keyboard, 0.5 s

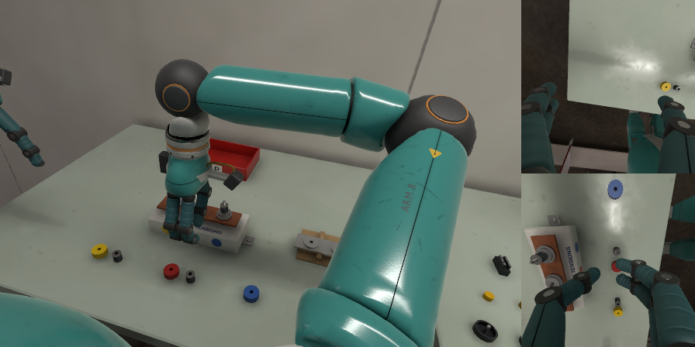R -90 365 385, -1 100 0, -27 0 -96, 19, tips 0 -19 145, 12 18 146, -12 18 147. L -451 301 480, 0 100 0, 99 0 -15, 126, tips 0 75 145, 12 -74 147, -12 -74 147. Base. Camera 482, 4 55 84, 100 -6 0

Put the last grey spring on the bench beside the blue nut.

R> d37 f5 w88
